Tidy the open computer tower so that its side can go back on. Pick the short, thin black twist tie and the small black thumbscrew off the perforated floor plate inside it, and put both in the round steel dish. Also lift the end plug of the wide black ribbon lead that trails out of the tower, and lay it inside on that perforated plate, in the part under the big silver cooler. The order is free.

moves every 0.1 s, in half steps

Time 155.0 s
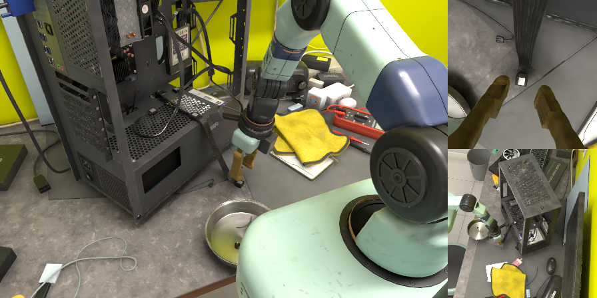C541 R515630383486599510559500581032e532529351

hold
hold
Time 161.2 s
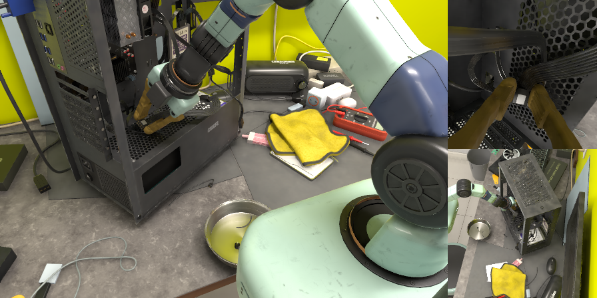C541 R465599382444580520563557447016e522519339

hold
hold
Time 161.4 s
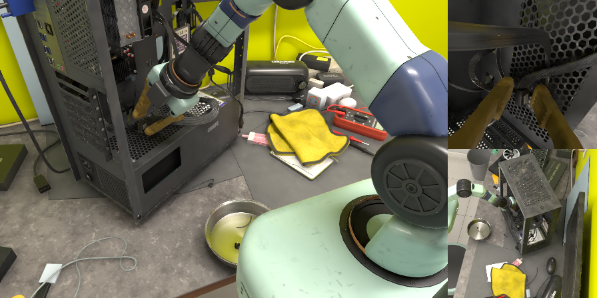C541 R465599382444580520563557447029e522519339

hold
hold
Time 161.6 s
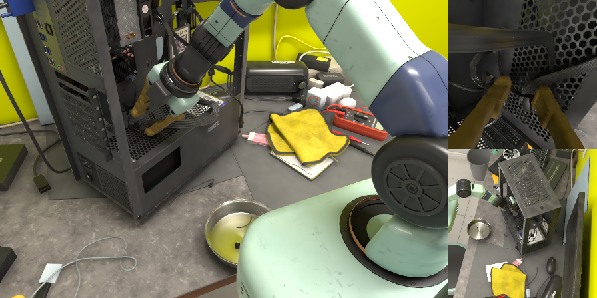C541 R465598382444580520563557447029e522519339

R500502500500500500511
R497498501
